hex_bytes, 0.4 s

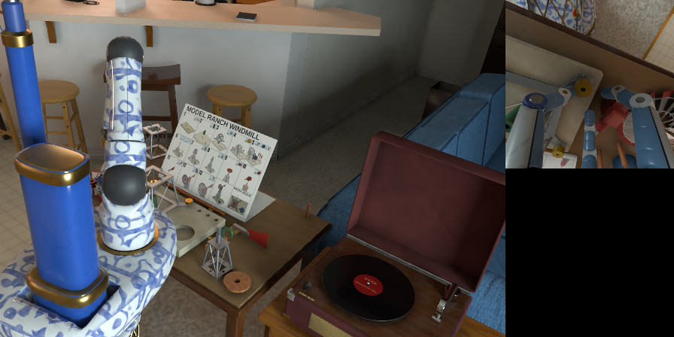R -384 951 1364, -1 100 -2, -69 1 72, 42, tips 0 -30 147, 25 14 146, -24 14 146. Base. Camera 1009, 4 51 86, 100 -8 0

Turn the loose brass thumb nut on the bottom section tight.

991810806800800800B7A80080C7FA8008008008008008008007FF800
